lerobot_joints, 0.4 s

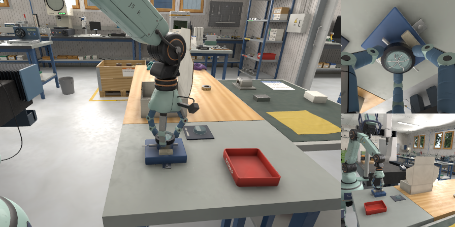R joints -22 12 108 -5 50 -166, 397 162 65, 0 0 -100, -98 -19 0, 52, tips 0 -34 146, 30 17 146, -30 17 146. Torso joints 180. Base. Camera 295 -351 376, 20 89 -41, 98 -21 2
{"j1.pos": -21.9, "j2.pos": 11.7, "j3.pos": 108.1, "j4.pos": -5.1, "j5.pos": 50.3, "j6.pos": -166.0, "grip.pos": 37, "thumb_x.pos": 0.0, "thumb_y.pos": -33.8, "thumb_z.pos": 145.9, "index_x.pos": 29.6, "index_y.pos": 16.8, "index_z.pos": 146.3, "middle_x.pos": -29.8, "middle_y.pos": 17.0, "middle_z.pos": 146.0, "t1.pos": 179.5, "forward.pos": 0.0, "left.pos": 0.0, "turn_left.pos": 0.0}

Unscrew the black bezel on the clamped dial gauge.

{"j1.pos": -21.9, "j2.pos": 11.6, "j3.pos": 107.9, "j4.pos": -5.1, "j5.pos": 50.5, "j6.pos": -166.0, "grip.pos": 48, "thumb_x.pos": 0.0, "thumb_y.pos": -43.2, "thumb_z.pos": 146.0, "index_x.pos": 36.6, "index_y.pos": 20.4, "index_z.pos": 146.5, "middle_x.pos": -35.9, "middle_y.pos": 20.6, "middle_z.pos": 146.2, "t1.pos": 179.5, "forward.pos": -0.1, "left.pos": 0.0, "turn_left.pos": 0.0}
